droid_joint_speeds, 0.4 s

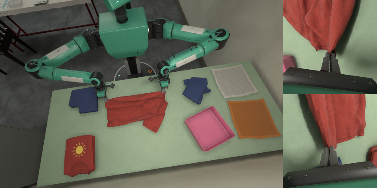R joints 100 56 -105 134 -110 78 -9, 480 -216 75, 34 0 -94, 94 0 34, 3. L joints 106 56 -110 135 70 -75 -8, 479 217 78, 35 -1 -94, -94 0 -35, 4. Torso joints 478. Base. Camera 865 58 947, -41 0 -91, 13 99 -6

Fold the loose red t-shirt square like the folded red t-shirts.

[-0.18, 0.03, -0.11, 0.18, -0.30, -0.02, 0.21, 1.00, -0.18, 0.02, -0.10, 0.17, -0.28, 0.00, 0.21, 0.97, 0.006, 0.000, 0.000, 0.000]
